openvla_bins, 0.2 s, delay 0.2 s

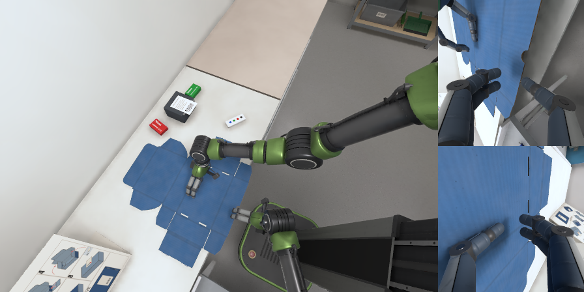R -108 196 877, -29 91 30, -29 21 -93, 23, tips 0 -19 145, 12 21 147, -12 21 147. L 77 282 819, -68 9 73, 66 50 55, 31, tips 0 25 145, 12 -23 147, -12 -23 147. Base. Camera 903, -4 -42 -91

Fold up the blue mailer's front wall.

128 128 128 128 128 128 118 128 127 128 128 128 128 128 128 128 126 133 139 128 128 128 64 128 128 128 128 128 128 128 128 128 128 128 128
